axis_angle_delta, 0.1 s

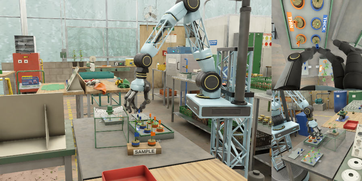R 516 186 125, 8 3 -100, 95 29 9, 0, tips 0 -11 176, 30 61 178, 0 11 177, -30 61 178. Base. Camera 549 1517 451, -1 -99 -16, -100 1 -1

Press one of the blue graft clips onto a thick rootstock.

position: 0.2 -0.1 -1.2; rotation: -0.43 0.90 0.01 2.1; thumb: 0.0 0.6 -0.2; index: 0.0 0.0 0.0; middle: 0.0 -1.5 -0.7; ring: 0.0 0.0 0.0
base: 0.0 0.0 0.0
